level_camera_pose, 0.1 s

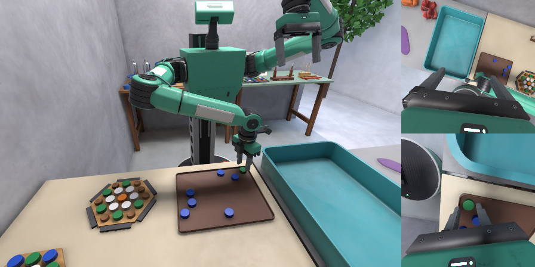R 173 490 597, 0 100 1, 50 1 -86, 39. L 289 83 576, 13 92 -36, -96 3 -27, 110. Base. Camera 1313, 0 50 87, 100 1 0
R543622399500600501550501414039 L572521394513592464404503473110 B500500500

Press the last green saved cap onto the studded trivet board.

R543623399
